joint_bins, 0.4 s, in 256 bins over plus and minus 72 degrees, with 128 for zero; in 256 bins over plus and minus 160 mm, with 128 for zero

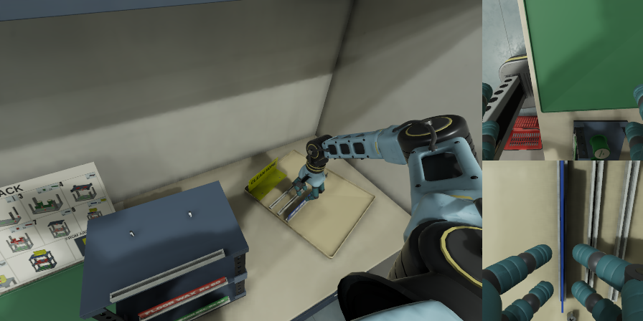R joints 80 68 -121 69 -77 50 164, 428 -518 951, 0 0 -100, 97 23 0, 16, tips 19 -16 131, 19 16 131, -19 16 131, -19 -16 131. L joints 117 103 -117 124 -91 91 13, 332 401 1159, -1 -9 -100, 99 -17 0, 112, tips 19 66 131, 19 -66 131, -19 -66 131, -19 66 131. Torso joints 910. Base. Head -32 44. Camera 122 -44 1613, 61 -38 -70, -53 -85 0

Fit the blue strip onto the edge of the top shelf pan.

118 121 129 118 134 121 125 37 128 128 128 128 128 128 128 128 128 128 128 128 128 128 128 128 128 128 128 255 128 128 128 128 128 128 128 128 128 128 128 128 128 128 128 128 128 128
